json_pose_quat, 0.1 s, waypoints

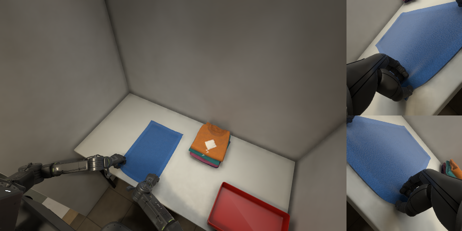R 458 -73 14, 3 0 -100, 98 20 3, 18, tips 13 27 103, 17 56 104, 3 59 104, -10 56 102, -23 58 92. L 459 143 14, 2 -1 -100, -98 20 -2, 19, tips 13 -26 103, 18 -57 104, 3 -59 104, -10 -57 102, -23 -59 92. Base. Camera 220 -365 1069, 54 31 -78, 49 -87 -1
{"right": {"position": [0.458, -0.073, 0.014], "rotation": [0.009, 0.631, 0.775, 0.011], "gripper": 0.018, "thumb": [0.013, 0.027, 0.103], "index": [0.017, 0.056, 0.104], "middle": [0.003, 0.059, 0.104], "ring": [-0.010, 0.056, 0.102], "little": [-0.023, 0.058, 0.092]}, "left": {"position": [0.459, 0.143, 0.014], "rotation": [0.007, -0.631, 0.776, -0.010], "gripper": 0.019, "thumb": [0.013, -0.026, 0.103], "index": [0.018, -0.057, 0.104], "middle": [0.003, -0.059, 0.104], "ring": [-0.010, -0.057, 0.102], "little": [-0.023, -0.059, 0.092]}, "base": [0.000, 0.000, 0.000]}

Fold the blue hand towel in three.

{"right": {"position": [0.462, -0.071, 0.013], "rotation": [0.013, 0.631, 0.775, 0.014], "gripper": 0.000, "thumb": [0.015, 0.041, 0.098], "index": [0.017, 0.048, 0.102], "middle": [0.003, 0.053, 0.103], "ring": [-0.010, 0.053, 0.102], "little": [-0.023, 0.055, 0.092]}, "left": {"position": [0.463, 0.143, 0.013], "gripper": 0.000, "thumb": [0.015, -0.041, 0.098], "index": [0.018, -0.048, 0.103], "middle": [0.003, -0.053, 0.104], "ring": [-0.010, -0.054, 0.102], "little": [-0.023, -0.055, 0.092]}}
